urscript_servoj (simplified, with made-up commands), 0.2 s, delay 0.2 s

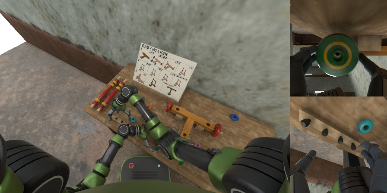R joints -38 20 85 45 -90 136, 403 167 97, -31 4 -95, 8 -99 -7, 108, tips 0 -63 145, 12 62 147, -12 62 147. L joints -23 -20 100 82 -55 159, 259 -90 62, -46 -82 -34, 85 -52 9, 92, tips 0 53 145, 12 -55 146, -12 -56 146. Torso joints 589. Base. Head 0 57. Camera 102 1 841, 54 0 -84, 0 -100 0
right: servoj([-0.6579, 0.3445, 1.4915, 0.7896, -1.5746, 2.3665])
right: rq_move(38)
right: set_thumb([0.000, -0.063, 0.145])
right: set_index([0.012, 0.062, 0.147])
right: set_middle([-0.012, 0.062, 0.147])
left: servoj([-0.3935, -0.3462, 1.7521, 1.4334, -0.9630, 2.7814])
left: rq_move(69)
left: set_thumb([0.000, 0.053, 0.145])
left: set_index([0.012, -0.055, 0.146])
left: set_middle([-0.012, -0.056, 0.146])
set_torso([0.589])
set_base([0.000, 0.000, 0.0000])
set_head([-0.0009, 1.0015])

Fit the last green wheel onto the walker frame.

right: servoj([-0.6571, 0.3403, 1.4852, 0.7899, -1.5681, 2.3587])
right: rq_move(81)
right: set_thumb([0.000, -0.050, 0.146])
right: set_index([0.012, 0.051, 0.147])
right: set_middle([-0.012, 0.051, 0.147])
left: servoj([-0.4180, -0.3511, 1.7564, 1.4367, -0.9310, 2.7867])
left: rq_move(100)
left: set_thumb([0.000, 0.024, 0.142])
left: set_index([0.012, -0.029, 0.146])
left: set_middle([-0.012, -0.030, 0.146])
set_base([0.000, 0.000, 0.0003])
